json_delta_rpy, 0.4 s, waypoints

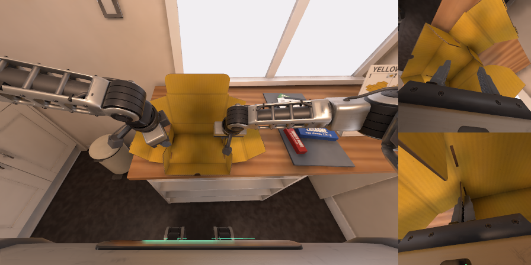R 457 -109 843, 38 0 -93, 1 100 0, 2. L 380 119 955, 34 -7 -94, 84 46 27, 61. Base. Head 0 52. Camera 115 0 1307, 62 0 -79, 0 -100 0

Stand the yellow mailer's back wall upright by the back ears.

{"right": {"position": {"x": 0.4, "y": -0.1, "z": -2.6}, "rotation": {"roll": 0.0, "pitch": 0.1, "yaw": 0.1}, "grip": 0.00}, "left": {"position": {"x": -28.7, "y": 1.7, "z": -11.7}, "rotation": {"roll": 6.9, "pitch": 4.1, "yaw": -14.9}, "grip": 0.58}}
